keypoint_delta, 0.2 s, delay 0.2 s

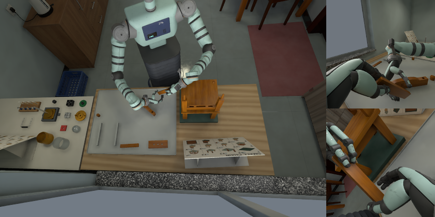R -158 1090 559, 46 16 87, 61 65 -44, 42, tips 12 12 105, 18 67 106, 3 66 105. L -95 1024 545, -65 73 23, 48 15 86, 4, tips 13 -29 105, 19 -45 106, 4 -46 105. Base. Camera 2007, -11 92 37, 99 12 0

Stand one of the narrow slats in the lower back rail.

R496499491497497503502503499t500499500i500500500m500501500 L500500500498499496502501504t501487496i498509497m500503499 B500500500
